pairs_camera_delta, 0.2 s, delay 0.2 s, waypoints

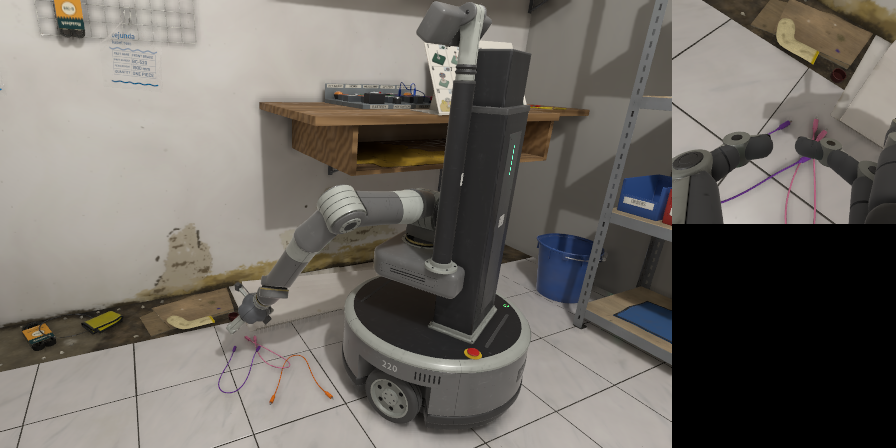R -335 350 1478, -53 56 64, 54 -36 76, 23, tips 0 -24 158, 30 122 159, 0 22 160, -30 125 157. Base. Camera 985, 3 -94 -34

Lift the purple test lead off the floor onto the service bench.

position x=-23 y=+28 z=+9 rotation rx=-4.0 ry=+21.9 rz=+10.9 grip=+1 thumb thumb_x=+0 thumb_y=+0 thumb_z=+0 index index_x=+0 index_y=+3 index_z=-3 middle middle_x=+0 middle_y=+0 middle_z=+0 ring ring_x=+0 ring_y=+0 ring_z=+0 | base forward=+0 left=+0 turn_left=+0.0
